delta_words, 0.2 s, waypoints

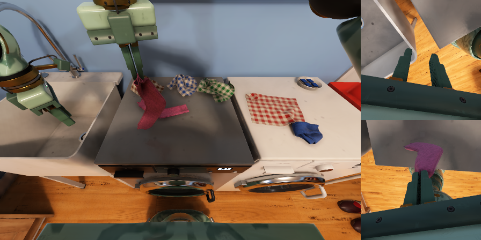R -101 155 262, 0 100 -1, 96 1 29, 3. L -348 286 234, 1 100 0, 69 -1 -72, 32. Base. Head 0 52. Camera 1296, 0 79 62, 100 0 0

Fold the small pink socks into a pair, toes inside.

R away 1 cw 10 close 2 L right 0 B500500500 E501500
